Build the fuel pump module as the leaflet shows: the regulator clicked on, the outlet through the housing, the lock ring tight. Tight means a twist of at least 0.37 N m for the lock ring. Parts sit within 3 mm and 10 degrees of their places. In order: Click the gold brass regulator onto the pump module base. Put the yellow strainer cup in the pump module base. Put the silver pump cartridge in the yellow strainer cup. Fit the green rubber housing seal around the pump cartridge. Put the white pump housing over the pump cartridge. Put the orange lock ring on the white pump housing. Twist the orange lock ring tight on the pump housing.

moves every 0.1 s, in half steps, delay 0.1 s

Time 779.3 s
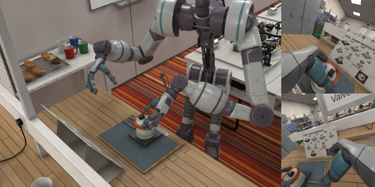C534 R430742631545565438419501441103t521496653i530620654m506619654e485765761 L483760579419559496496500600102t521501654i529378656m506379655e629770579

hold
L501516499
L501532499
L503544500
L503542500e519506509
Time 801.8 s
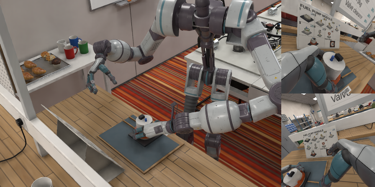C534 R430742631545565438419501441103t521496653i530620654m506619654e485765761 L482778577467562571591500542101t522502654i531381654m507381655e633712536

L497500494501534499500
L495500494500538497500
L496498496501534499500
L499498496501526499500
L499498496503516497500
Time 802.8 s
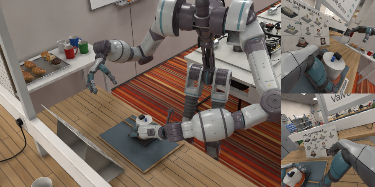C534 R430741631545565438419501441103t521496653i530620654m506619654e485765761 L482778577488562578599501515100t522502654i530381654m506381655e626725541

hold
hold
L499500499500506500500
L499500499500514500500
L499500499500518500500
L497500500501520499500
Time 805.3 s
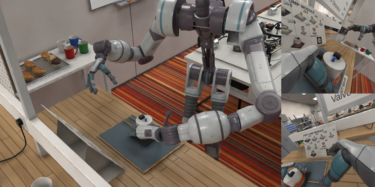C534 R430742631545565438419501441103t521496653i530620654m506619654e485765761 L482778577497562579600501502113t523508653i530374654m506376655e620727541

Lt499509496i500490495m500492496
Li500489494m500495497
Li500496497
Li500499499
Li500499499
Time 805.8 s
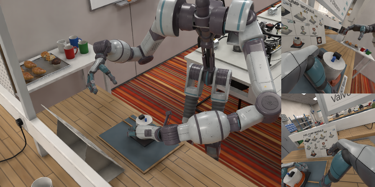C534 R431741631545565438419501441103t521496653i530620654m506619654e485765761 L482778577498562579600501502119t522520649i530365651m506364651e620727541

Li500497498
Li500495497
L500498500i500494496
Li501493495
Li501494496
L500496497i500499498
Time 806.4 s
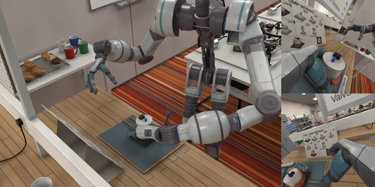C534 R430741631545565438419501441103t521496653i530620654m506619654e485765761 L482778577498562579600501502119t521520648i530365651m506364651e620727541

L500476486i500501500
L505454470500498500500i500501501
L519438450500486500500e540462484
L539436433503476500500e573458484
L557436420504466502500e599456489
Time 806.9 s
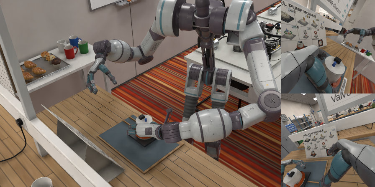C534 R430742631545565438419501441103t521496653i530620654m506619654e485765761 L483770571495562578600501505119t521520648i530364650m506364651e623723539

L567442416506460500500e612458500
L568444415506456500500e614456505
L567444416507458502500e610452510
L565450420506460503500
L559450423504462502500
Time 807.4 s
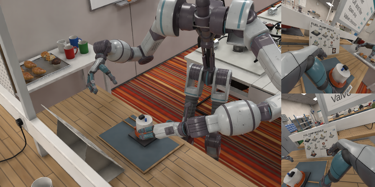C534 R431742631545565438419501441103t521496653i530620654m506619654e485765761 L497755550469559575592500538119t521520648i530364650m506364651e650712539

L549462438503468500500
L535470456503476500500
L518486478
hold
L499500499500500500500
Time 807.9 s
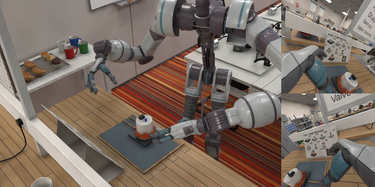C534 R431741631545565438419501441103t521496653i530620654m506619654e485765761 L508746536451557566580500560119t521520648i530364650m506364651e666703542

hold
hold
hold
hold
hold
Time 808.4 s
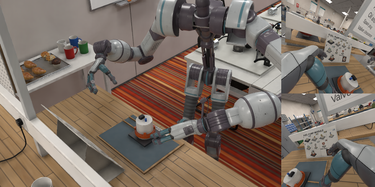C534 R431741631545565438419501441103t521496653i530620654m506619654e485765761 L508746536451557566580500560119t521520648i530364650m506364651e666703542

hold
hold
hold
hold
hold
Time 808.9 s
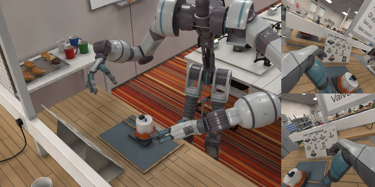C534 R430741631545565438419501441103t521496653i530620654m506619654e485765761 L508746536451557566580500560119t521520648i530364650m506364651e666703542

hold
hold
hold
hold
hold
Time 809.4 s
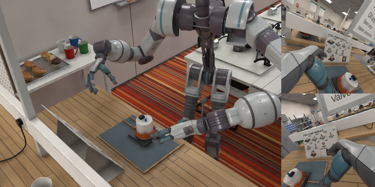C534 R431741631545565438419501441103t521496653i530620654m506619654e485765761 L508746536451557566580500560119t521520648i530364650m506364651e666703542

done
